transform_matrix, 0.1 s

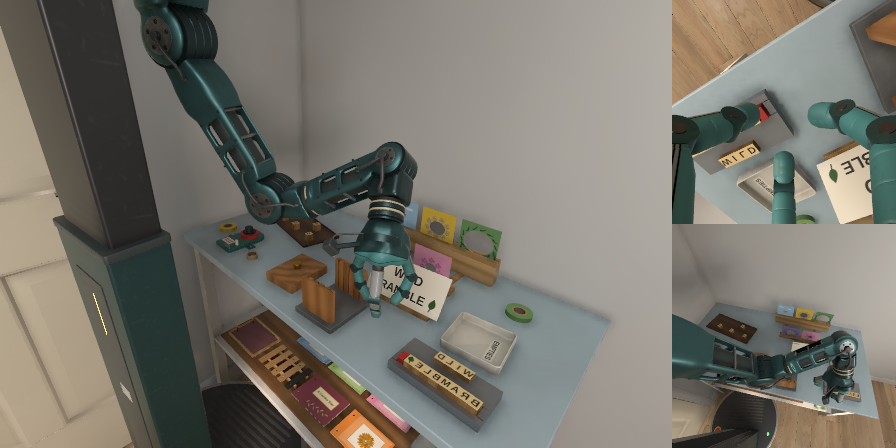R 137 -433 142, 0 -1 -100, 93 37 0, 44, tips 0 -30 153, 26 15 152, -26 15 152. Camera -330 -689 538, 72 55 -42, 62 -79 2
matrix: -0.372 0.928 0.003 0.137 0.928 0.372 -0.010 -0.433 -0.010 -0.001 -1.000 0.142; gripper: 0.044; thumb: 0.000 -0.030 0.153; index: 0.026 0.015 0.152; middle: -0.026 0.015 0.152

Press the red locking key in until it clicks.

matrix: -0.371 0.928 0.001 0.135 0.928 0.371 -0.002 -0.426 -0.002 0.000 -1.000 0.151; gripper: 0.045; thumb: 0.000 -0.031 0.153; index: 0.027 0.015 0.152; middle: -0.027 0.016 0.152
